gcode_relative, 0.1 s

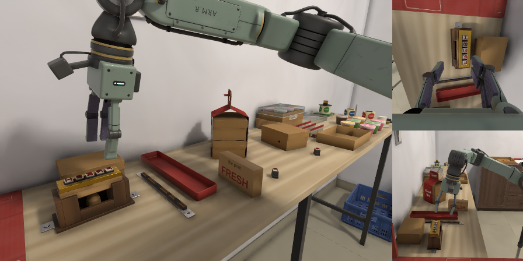R 718 331 161, 22 13 -97, 97 3 23, 60. Camera 303 416 291, 79 -55 -27, -58 -82 0

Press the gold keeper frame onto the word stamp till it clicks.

G91 G1 X-16.1 Y-10.7 Z8.0 A2.8 B-4.1 C0.1 S60.2
